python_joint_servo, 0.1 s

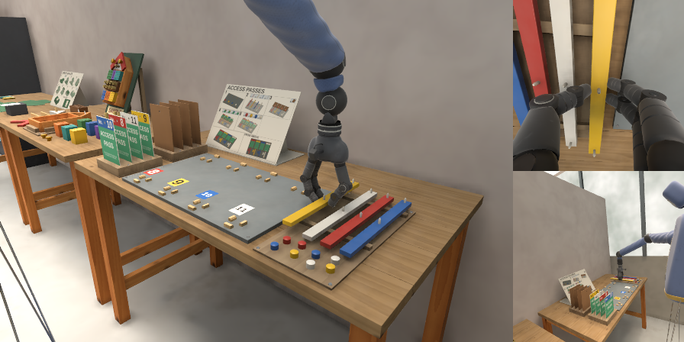R joints 96 49 -123 74 -64 11 22, 846 -558 37, -1 0 -100, -8 100 0, 24, tips 0 -23 176, 15 23 178, -15 23 178. Torso joints 790. Base. Camera 112 -1090 444, 63 70 -35, 74 -67 -1
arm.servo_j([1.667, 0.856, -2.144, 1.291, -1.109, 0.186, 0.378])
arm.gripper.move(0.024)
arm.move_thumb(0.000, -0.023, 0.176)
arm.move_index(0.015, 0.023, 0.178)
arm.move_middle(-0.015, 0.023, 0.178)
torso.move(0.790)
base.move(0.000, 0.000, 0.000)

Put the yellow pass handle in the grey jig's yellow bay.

arm.servo_j([1.731, 0.862, -2.166, 1.343, -1.138, 0.198, 0.410])
arm.gripper.move(0.009)
arm.move_thumb(0.000, -0.016, 0.174)
arm.move_index(0.015, 0.017, 0.176)
arm.move_middle(-0.015, 0.017, 0.176)
torso.move(0.782)
